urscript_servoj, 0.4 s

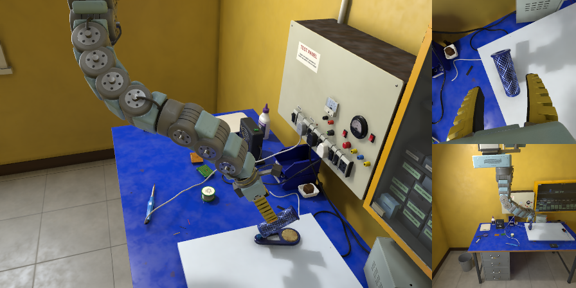R joints -76 0 26 16 69 -16 -27, 490 373 935, 12 51 -85, 97 -23 -1, 76. Torso joints 565. Base. Camera 1106 -31 1636, -77 30 -56, 34 94 3
servoj([-1.3223, 0.0057, 0.4534, 0.2880, 1.1985, -0.2754, -0.4730])
rq_move(44)
set_torso([0.565])
set_base([0.000, 0.000, 0.0000])

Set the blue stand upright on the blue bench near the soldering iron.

servoj([-1.3218, 0.0855, 0.3624, 0.1844, 1.2063, -0.2578, -0.8606])
rq_move(45)
set_base([0.000, 0.000, 0.0001])
